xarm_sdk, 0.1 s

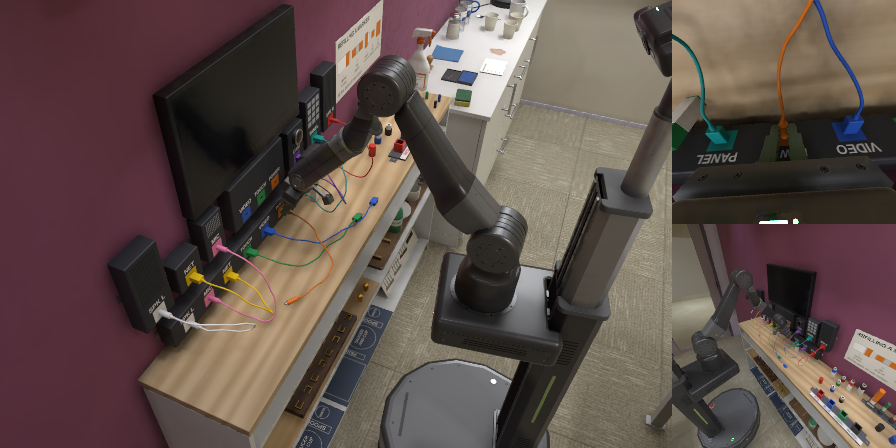R 638 -176 65, 43 -8 -90, 18 98 0, 11. Base. Camera 196 971 1113, 18 -72 -67, -97 -25 0
arm.set_servo_cartesian([637.6, -176.2, 64.6, -179.9, 26.0, 169.7])
arm.set_gripper_position(85)
base.move(0.0, 0.0, 0.0)

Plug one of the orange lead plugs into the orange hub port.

arm.set_servo_cartesian([638.5, -176.6, 64.7, -179.9, 26.3, 169.7])
arm.set_gripper_position(201)
